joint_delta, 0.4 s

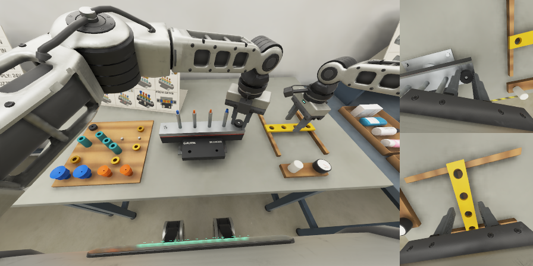R joints 100 66 -115 92 94 -73 -65, 447 -387 38, 0 0 -100, 100 0 0, 54. L joints 97 -16 -102 62 102 -81 50, 413 -153 94, 0 0 -100, -46 -89 0, 27. Torso joints 388. Base. Head -3 52. Camera 115 -4 426, 61 -3 -79, -5 -100 0

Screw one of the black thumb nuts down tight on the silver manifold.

L494501509500490494400492 B500500500 E500500
